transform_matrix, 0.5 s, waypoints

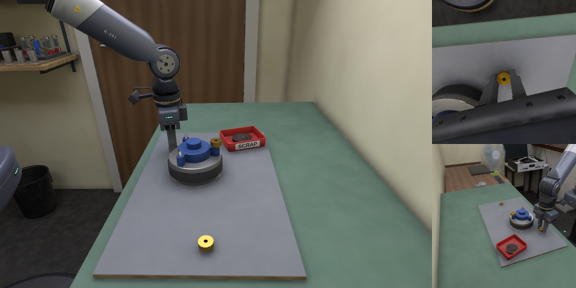R 569 38 27, 1 0 -100, 12 99 0, 24. Camera 496 -613 365, 25 85 -46, 95 -30 -3
matrix: -0.992 0.125 0.010 0.569 0.125 0.992 0.001 0.038 -0.010 0.003 -1.000 0.027; gripper: 0.024

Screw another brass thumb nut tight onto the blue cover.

matrix: -0.918 -0.397 0.008 0.570 -0.397 0.918 -0.003 0.036 -0.006 -0.006 -1.000 0.069; gripper: 0.012
